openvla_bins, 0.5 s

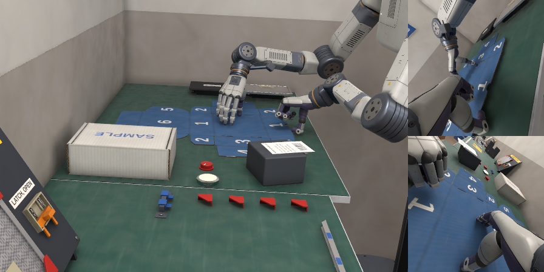R 103 -64 1729, -7 94 32, -33 28 -90, 96, tips 17 -9 123, 21 105 124, 2 110 125, -12 107 121, -28 103 103. L 256 -27 1649, -41 86 29, 71 50 -49, 12, tips 20 -15 108, 20 -42 63, 6 -44 74, -10 -40 66, -21 -39 60. Camera 520, 5 -94 -33

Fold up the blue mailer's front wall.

128 128 128 128 128 128 230 127 128 128 128 128 128 129 125 128 128 128 128 128 128 128 118 108 120 130 127 117 25 128 128 128 128 128 128 128 128 128 128 128 128 128 128 128
